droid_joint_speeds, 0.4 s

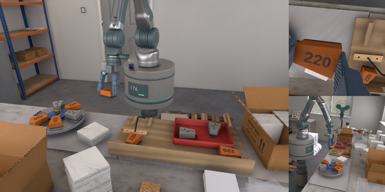R joints -7 21 131 4 17 -2, 467 55 962, 18 4 -98, -9 100 2, 66. Torso joints 229. Base. Camera 1157 610 1353, -79 -44 -42, -49 87 -1

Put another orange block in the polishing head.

[0.39, 0.13, -0.22, -0.33, 0.00, 1.62, 0.38, 0.000, 0.000, 0.000, 0.000]
